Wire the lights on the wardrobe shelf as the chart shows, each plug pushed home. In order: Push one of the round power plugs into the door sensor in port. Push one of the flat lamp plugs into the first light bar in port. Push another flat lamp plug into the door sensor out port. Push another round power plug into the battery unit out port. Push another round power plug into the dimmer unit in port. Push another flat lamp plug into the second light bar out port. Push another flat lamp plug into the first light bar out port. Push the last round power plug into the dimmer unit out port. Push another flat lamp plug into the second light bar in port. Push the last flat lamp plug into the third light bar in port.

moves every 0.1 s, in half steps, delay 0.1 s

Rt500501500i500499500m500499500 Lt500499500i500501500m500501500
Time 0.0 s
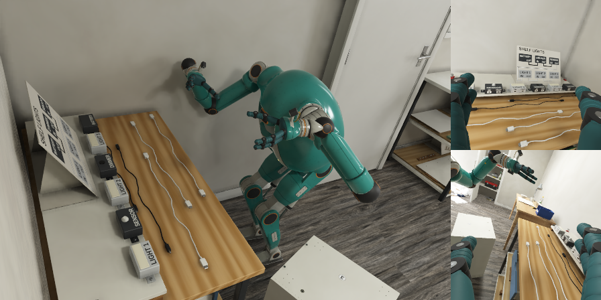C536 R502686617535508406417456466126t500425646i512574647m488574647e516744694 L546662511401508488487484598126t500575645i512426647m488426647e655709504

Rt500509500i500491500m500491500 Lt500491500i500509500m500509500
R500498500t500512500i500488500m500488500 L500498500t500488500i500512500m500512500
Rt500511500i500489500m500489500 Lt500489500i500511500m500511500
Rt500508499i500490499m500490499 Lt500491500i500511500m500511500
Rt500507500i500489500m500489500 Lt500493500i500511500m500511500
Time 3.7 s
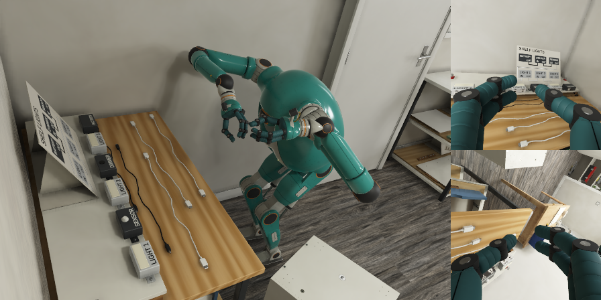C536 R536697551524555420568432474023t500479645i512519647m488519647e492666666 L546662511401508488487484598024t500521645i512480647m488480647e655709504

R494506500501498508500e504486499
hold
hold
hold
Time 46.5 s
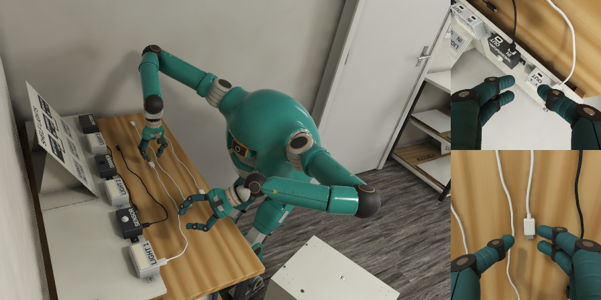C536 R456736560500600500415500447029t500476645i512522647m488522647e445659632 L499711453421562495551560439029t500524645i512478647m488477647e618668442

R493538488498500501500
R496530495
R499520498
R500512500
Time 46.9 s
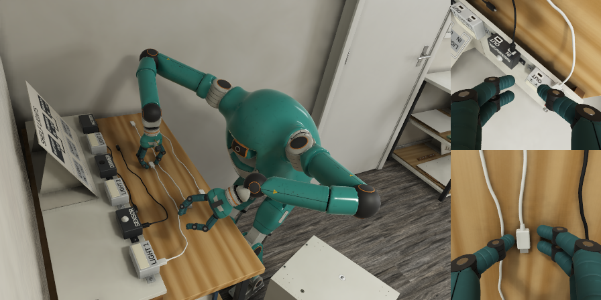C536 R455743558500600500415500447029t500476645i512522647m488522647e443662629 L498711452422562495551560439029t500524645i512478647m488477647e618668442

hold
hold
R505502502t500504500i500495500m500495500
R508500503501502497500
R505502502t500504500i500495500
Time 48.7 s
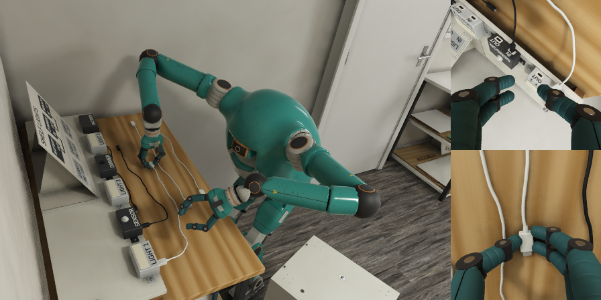C536 R456744558500600500415500448011t500487643i512514646m488515646e443662628 L498711452421562495551560439029t500524645i512478647m488477647e618668442

R501468502
R500444500
R502430493e510470505
R498426467
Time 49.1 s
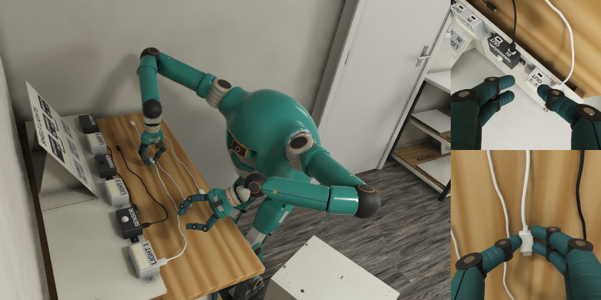C536 R456737558501600500414501448011t500487643i512514646m488514646e444660630 L498711452421562495551560439029t500524645i512478647m488477647e618668442

R498430437
R496456410
R495486391
R495500384e496496386
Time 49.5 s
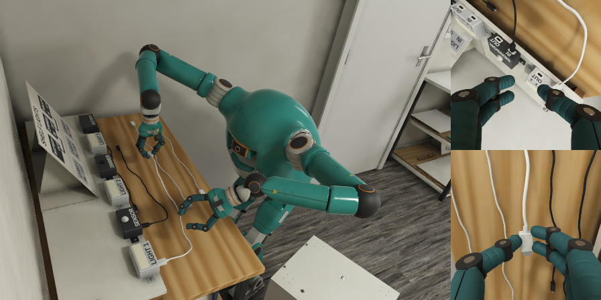C536 R455723546501600500414501448011t500487643i512514646m488514646e444654619 L498711452422562495551560439029t500524645i512478647m488477647e618668442

R496500386500496500500
R502500392498474501500
R509502400496450500500
R514500418494430500500
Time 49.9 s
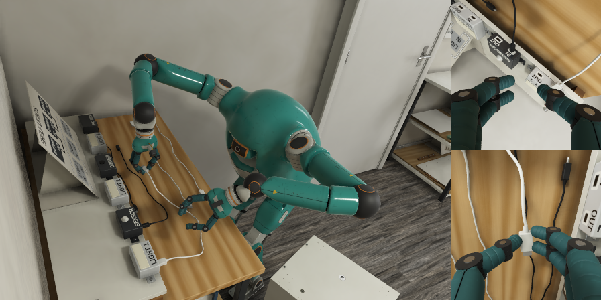C536 R455723521501600501419501441011t500487643i512514646m488514646e444655594 L498711452422562495551560439029t500524645i512478647m488477647e618668442

R518500435492418501500e512512446
R521500443492414501500e514508452
R524500444493414503500
R526500445493414503500t500538472i500463478 L500500500
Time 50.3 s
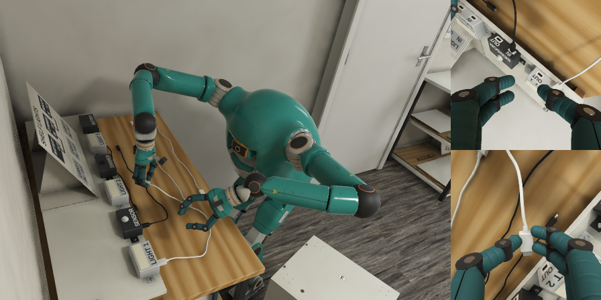C536 R459723505502600497465498406011t500487643i512514646m488514646e447658580 L498711452422562495551560439029t500524645i512478647m488477647e618668442

R526500443493414503500
R528502434494420502500
R529506425495430504500e538514430
R516520430497458503500e536516437
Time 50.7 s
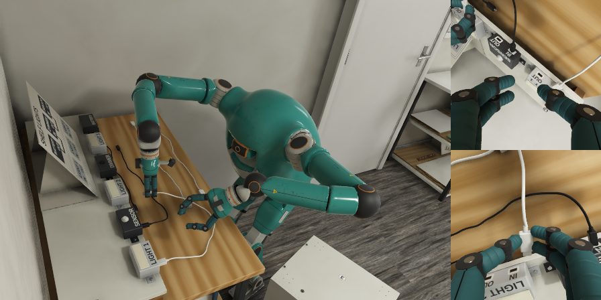C536 R465723491503600495527494404011t500487643i512514646m488514646e451663568 L498711453422562495551560439029t500524645i512478647m488477647e618668442

R501530440498486501500e533522451
R490532461
R484526480498500501500
R489514493
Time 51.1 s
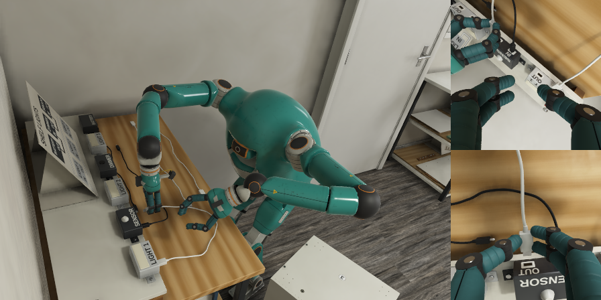C536 R466729479504600495545494411011t500487643i512514646m488514646e459668557 L498711452422562495551560439029t500524645i512478647m488477647e618669442

hold
hold
hold
R490500495503500501500
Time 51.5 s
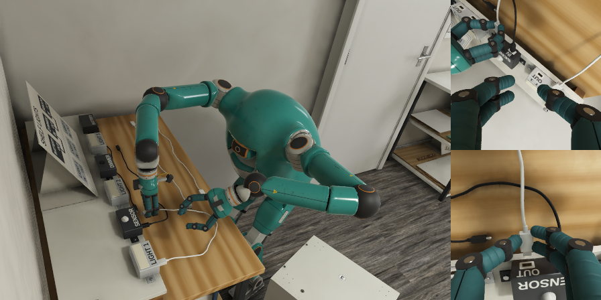C536 R465731478503600494545493411011t500487643i512514646m488514646e459669556 L498711453421562495551560439029t500524645i512478647m488477647e618668442

R482500492
R485500493
R488500496
R490500495
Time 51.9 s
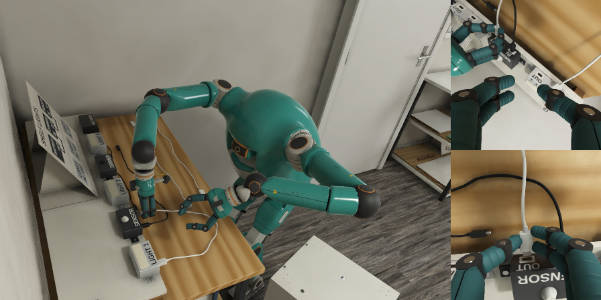C536 R462731477503600495545494411011t500487643i512514646m488514646e460670554 L498711452422562495551560439029t500524645i512478647m488477647e618668442

R492500495
R492500495
R490500495
R490502495t500538473i500463477m500464478
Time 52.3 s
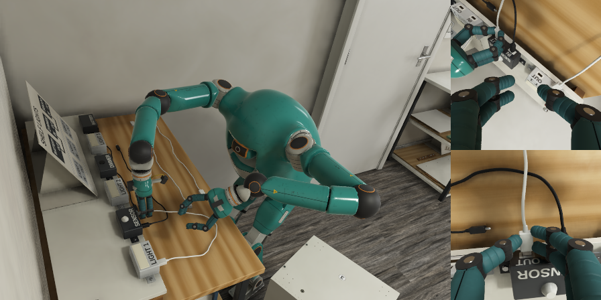C536 R460731476503600495545494411011t500486644i512514646m488514646e461670553 L499711453421562495551560439029t500524645i512478647m488477647e618668442

hold
hold
R485502495499500503500
R482502492498500505500
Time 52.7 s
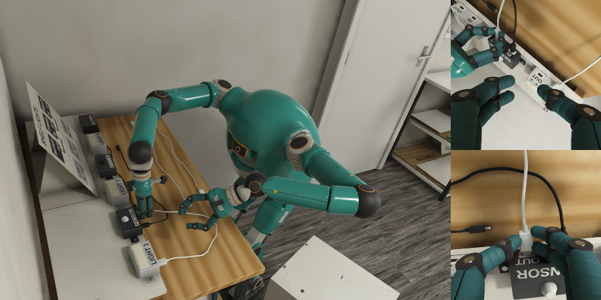C536 R460731476503600495546494411011t500486644i512514646m488514646e461670553 L499711453421562495551560439029t500524645i512478647m488477647e618668442

R477502490497498508500
R474502488t500540470i500465479m500466480
R472502489496498506500
R475502490
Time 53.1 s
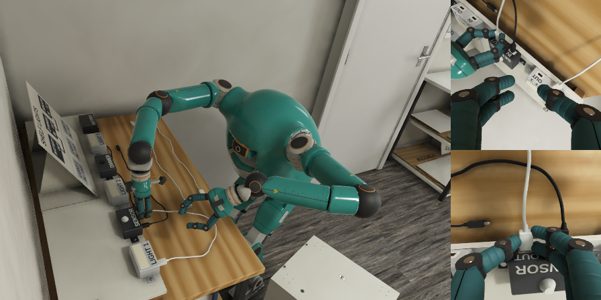C536 R459731475501600495548495412011t500486644i512514646m488514645e462671553 L499711453421562495551560439029t500524645i512478647m488477647e618668442

hold
R478502491
R488502496500506500500
R496500500500508496500
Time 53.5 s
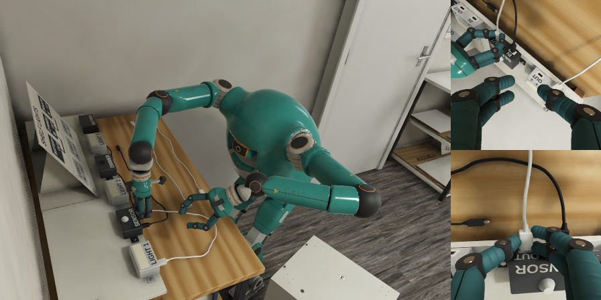C536 R459731475500600494549495413011t500486644i512514646m488514645e462671553 L499710453421562495551560439029t500524645i512478647m488477647e618668442

R498500501502508495500
R501500502502506495500
hold
hold
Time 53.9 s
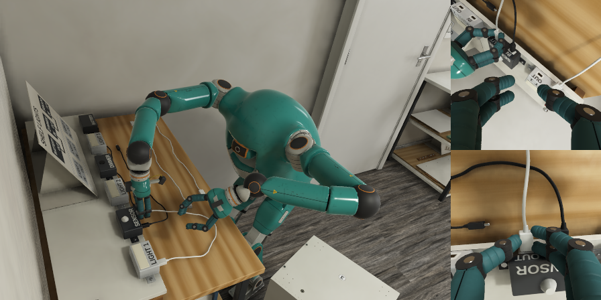C536 R459731475502600495546494411011t500486644i512514646m488514646e461671553 L498711452422562495551560439029t500524645i512478647m488477647e618668442

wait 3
R499502503
hold
hold
Rt500530482i500473487m500475488
Rt500510496i500492497m500492497
Rt500499500i500501500m500501500
Rt500498500i500502500m500502500
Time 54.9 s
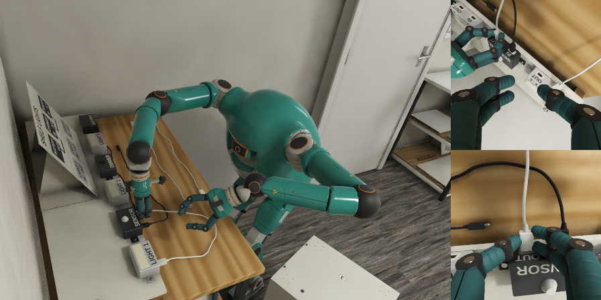C536 R459731475502600495546494411012t500486644i512515647m488515646e461671553 L498711452421562495551560439029t500524645i512478647m488477647e618668442

Rt500498500
R500500500
hold
hold
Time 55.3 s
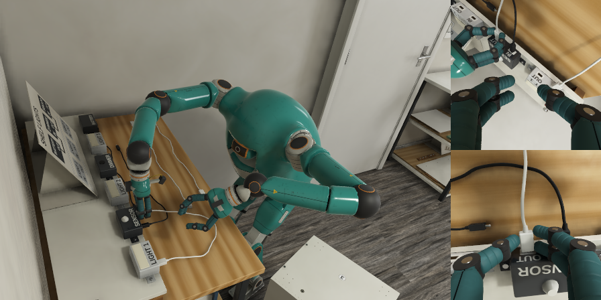C536 R459731476503600495545494411017t500483644i512517647m488517646e461671553 L498711453421562495551560439029t500524645i512478647m488477647e618668442

Rm500499500
R500502500
R503502501t500500499
hold
Rm500498499
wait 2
Rt500500502i500494499m500501500
Ri500494500m500501501
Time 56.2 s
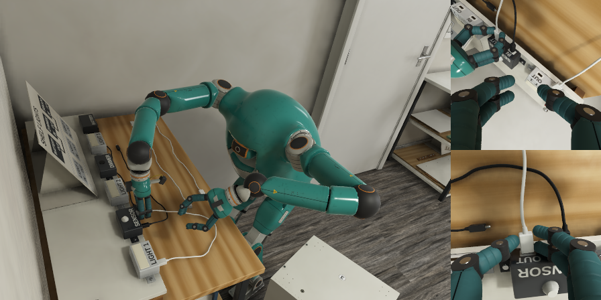C536 R459731476503600495545494411017t500483643i512517647m488517646e461671553 L498711452422562495551560439029t500524645i512478647m488477647e618668442

Rm500501501
Rt500508497i500493497m500493498
Rt500526486i500480490m500479491
Rt500538473i500469481m500468483
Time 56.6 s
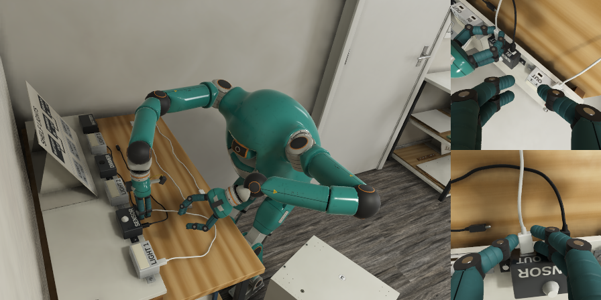C536 R459731476503600495545494411016t500483645i512514647m488517646e461671553 L498711452422562495551560439029t500524645i512478647m488477647e618668442

Rt500539471i500467480m500468482
Rt500539471i500465479m500467482
hold
Rt500538472
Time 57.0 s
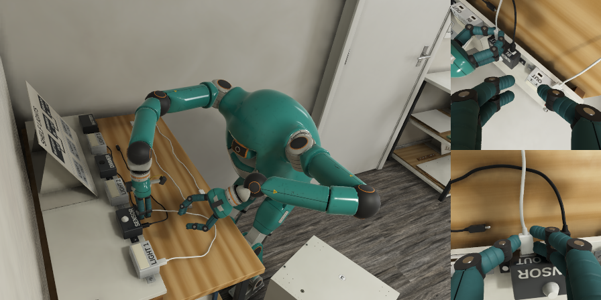C536 R459731476503600495545494411011t500486643i512513646m488515645e461671553 L498711452422562495551560439029t500524645i512478647m488477647e618668442

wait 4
R497498499
R493498498
R488498496
R483498496
R481498494
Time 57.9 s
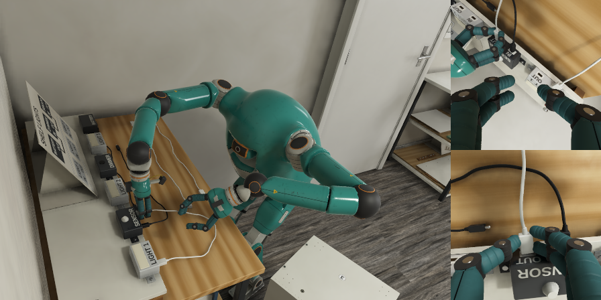C536 R459731476504600496545494411011t500486643i512513646m488515645e461671553 L499711453421562495551560439029t500524645i512478647m488477647e618668442

R478498493
R478498493
R478500493
R481500494
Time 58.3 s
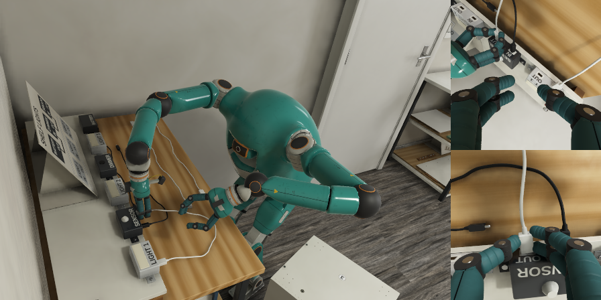C536 R459731476504600496546494411011t500486643i512513646m488514645e462672552 L499711453421562495551560439029t500524645i512478647m488477647e618668442

R489498498
R496498501
R498498501
Rm500466481
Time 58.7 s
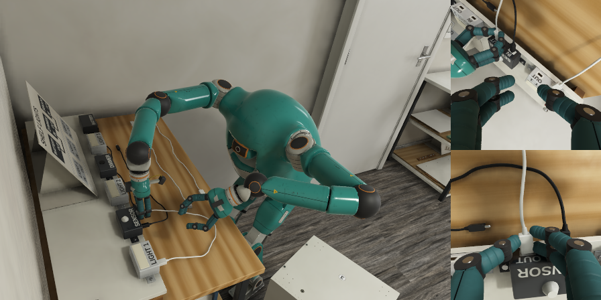C536 R459731476503600495545494411011t500486643i512513646m488515645e461671553 L499711452421562495551560439029t500524645i512478647m488477647e618668442

hold
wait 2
R493498498
R488498496
R483498494
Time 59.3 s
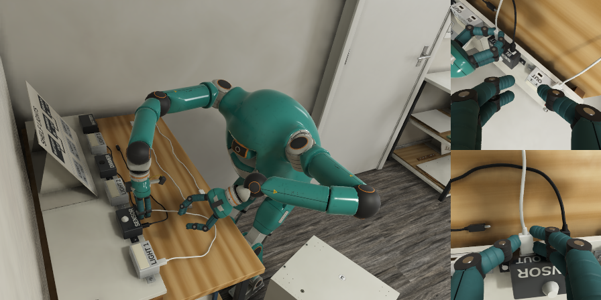C536 R459731476503600495545494411011t500486643i512513646m488514645e461671553 L498711452421562495551560439029t500524645i512478647m488477647e618668442

R478498493
R476500492
R473500491
hold
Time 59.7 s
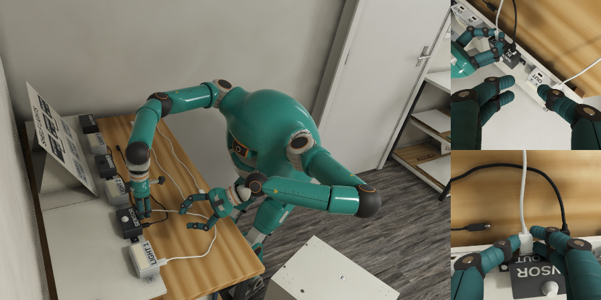C536 R459731475504600496546494411011t500486643i512513646m488514645e462672552 L499710453421562495551560439029t500524645i512478647m488477647e618668442

hold
R486498497e500488504
R496498501
R499498503
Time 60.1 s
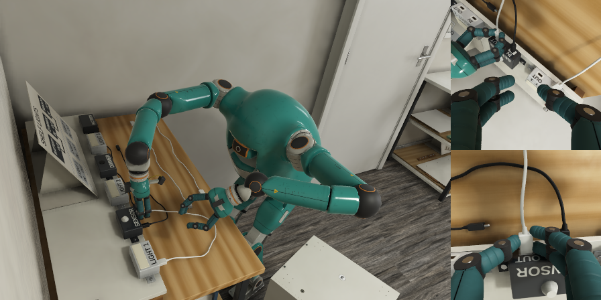C536 R459731475504600495546494411011t500486643i512513646m488514645e462671552 L499710453421562495551560439029t500524645i512478647m488477647e618668442

R499498503
R499498503
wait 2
Rt500522489i500481491m500482492
R501498502t500499500i500499500m500499500
Rt500499500i500501500m500501500
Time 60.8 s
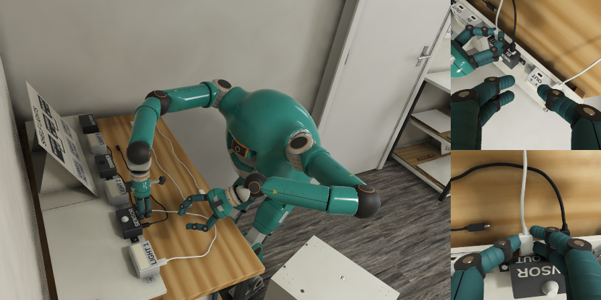C536 R459731475503600495545494411011t500486643i512513646m488514646e461670553 L498711452422562495551560439029t500524645i512478647m488477647e618668442

Rt500497500i500502500m500502500
Rt500497500i500503500m500503500
Rt500497500m500503500
Ri500502500
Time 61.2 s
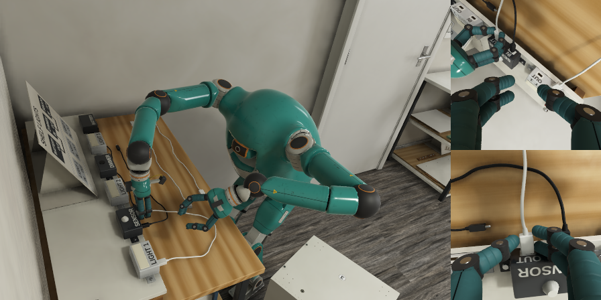C536 R459731476503600495545494411017t500483643i512516647m488518646e461670553 L498711452421562495551560439029t500524645i512478647m488477647e618668442

Rt500501499m500502499
hold
Rt500501500
hold
Rm500501500
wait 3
Rm500501501
R501490502
R503476503m500500501
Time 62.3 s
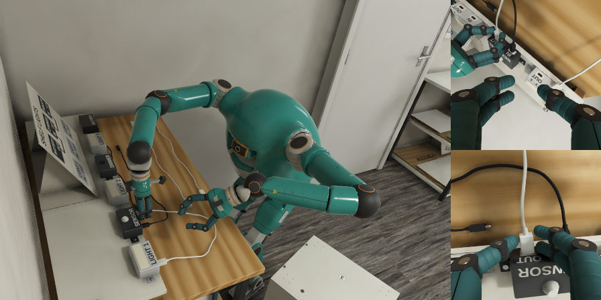C536 R459731476503600495545494411020t500482643i512518647m488520645e461670553 L498711452422562495551560439029t500524645i512478647m488477647e618668442

R505460513m500499500
R500450528t500498501i500504500m500501500
R480450550502510499500t500496501m500501500
R455460573506524498500t500496502e461470562
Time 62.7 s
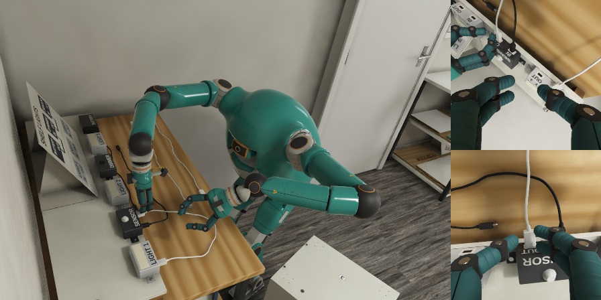C536 R460723479503600495545494411021t500482643i512519647m488521646e459666557 L498711452421562495551560439029t500524645i512478647m488477647e618668442

R434468587507536495500t500496501e457474574
R427474590509544495500m500501500e462480574
R430478586511546494500e470486567
R438478579509540496500e476488562
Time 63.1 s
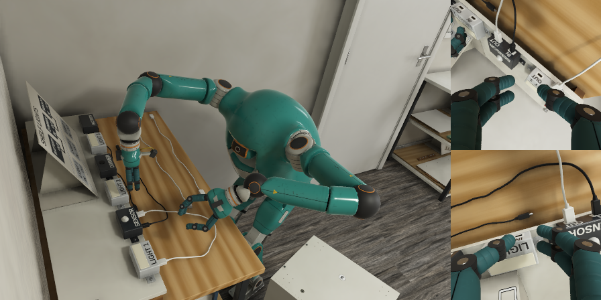C536 R447716497504600499521498402028t500477645i512522647m488522646e450661572 L498711453422562495551560439029t500524645i512478647m488477647e618668442

R448482567507528497500e482492549
R460484552504516499500e488492541
R474490533
R489498515
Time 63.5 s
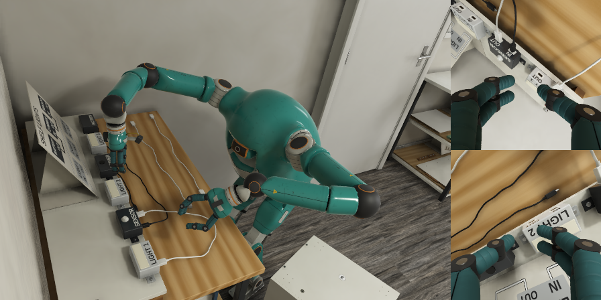C536 R435711512507600502498502400029t500477645i512522647m488522646e446658584 L498711452421562495551560439029t500524645i512478647m488477647e618668442

hold
hold
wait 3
R499498498
hold
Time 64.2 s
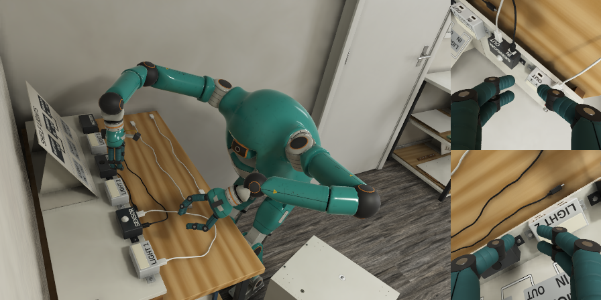C536 R434711514507600502498502400029t500477645i512522647m488522646e445658585 L498711452422562495551560439029t500524645i512478647m488477647e618668442

R499500498
hold
hold
B500500499
B498499490
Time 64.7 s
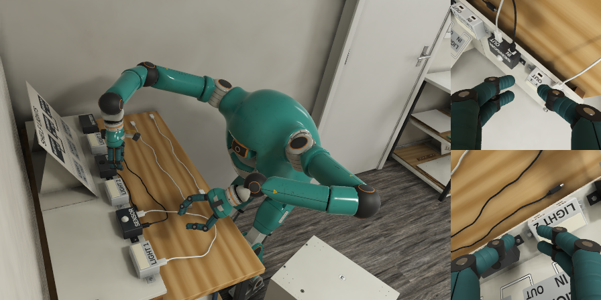C536 R434711513507600502498502400029t500477645i512522647m488522646e445658585 L498711452422562495551560439029t500524645i512478647m488477647e618668442

B494498475
B490497458
R501498504 B488496445
B486496438
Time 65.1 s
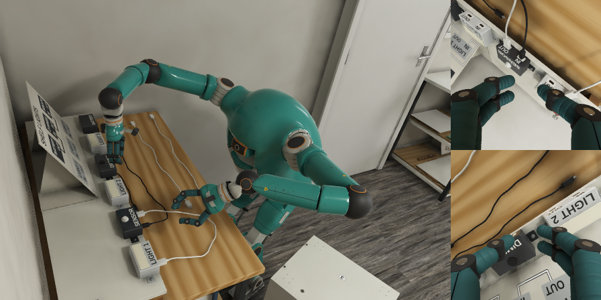C536 R431711525507600502491502400029t500477645i512522647m488522646e448658596 L491711460421562501547560435029t500524645i512478647m488477647e610668441

B486496436
B487496440
B489496449
B492497463
